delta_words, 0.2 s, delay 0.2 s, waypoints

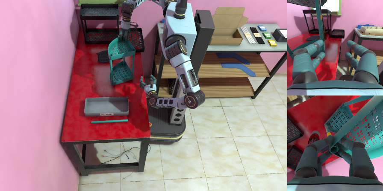R -84 985 1279, -11 97 -24, -27 -26 -93, 1, tips 19 -8 129, 19 9 130, -19 11 130, -19 -8 129. L 90 1129 1017, -25 3 97, 97 0 25, 55, tips 18 36 131, 19 -36 131, -19 -36 131, -19 36 131. Base. Camera 1266, 5 79 61, 100 -6 0

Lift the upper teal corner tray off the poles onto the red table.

R down 9 tipaway 0 close 1t499525484i501460465m501460467r502538470 L away 1 tipaway 0 open 1t500500500i500500500m500500500r500500500 B500500500
